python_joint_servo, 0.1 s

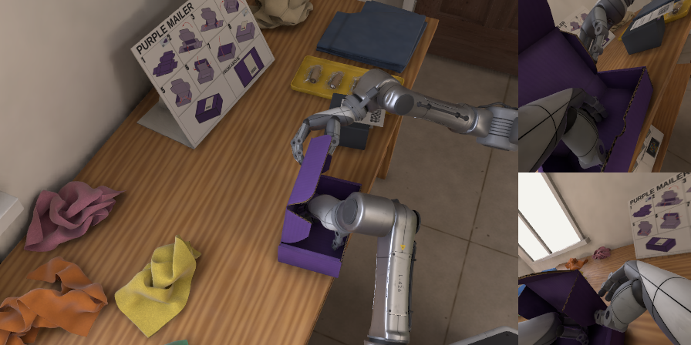R joints 41 35 -21 98 72 -56 52, 720 -86 890, -14 85 -50, 99 15 -2, 25, tips 15 31 134, 25 72 136, 6 73 135, -11 73 131. L joints 45 24 -43 111 30 -88 38, 637 20 798, 1 0 -100, -89 47 -1, 64, tips 12 -10 134, 25 -91 135, 6 -91 135, -12 -91 131. Torso joints 585. Base. Camera 460 696 1832, 29 -57 -77, -90 -44 -1
right.servo_j([0.710, 0.603, -0.374, 1.718, 1.261, -0.980, 0.916])
right.gripper.move(0.025)
right.move_thumb(0.015, 0.031, 0.134)
right.move_index(0.025, 0.072, 0.136)
right.move_middle(0.006, 0.073, 0.135)
right.move_ring(-0.011, 0.073, 0.131)
left.servo_j([0.790, 0.416, -0.751, 1.937, 0.528, -1.544, 0.664])
left.gripper.move(0.064)
left.move_thumb(0.012, -0.010, 0.134)
left.move_index(0.025, -0.091, 0.135)
left.move_middle(0.006, -0.091, 0.135)
left.move_ring(-0.012, -0.091, 0.131)
torso.move(0.585)
base.move(0.000, 0.000, 0.000)

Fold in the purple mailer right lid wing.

right.servo_j([0.736, 0.579, -0.390, 1.702, 1.238, -0.978, 0.936])
right.gripper.move(0.012)
right.move_thumb(0.016, 0.037, 0.134)
right.move_index(0.025, 0.064, 0.136)
right.move_middle(0.006, 0.064, 0.135)
right.move_ring(-0.011, 0.065, 0.131)
left.servo_j([0.759, 0.416, -0.766, 1.933, 0.494, -1.503, 0.663])
left.gripper.move(0.061)
left.move_thumb(0.012, -0.013, 0.135)
left.move_index(0.025, -0.091, 0.136)
torso.move(0.583)
